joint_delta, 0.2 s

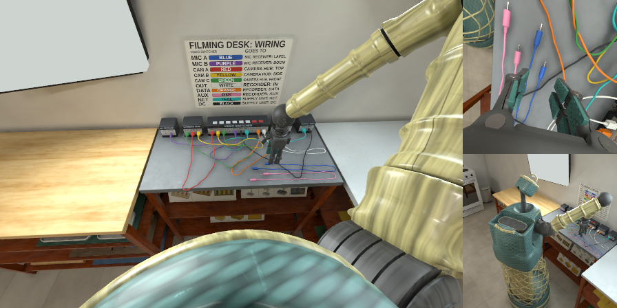R joints 146 46 -2 125 -78 -36 -23, 541 -430 67, 1 0 -100, 91 -41 1, 50. Torso joints 657. Base. Head -24 49. Camera 121 -32 703, 60 -27 -75, -40 -92 0

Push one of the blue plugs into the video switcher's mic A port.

R464497505490481521517474 B500500500
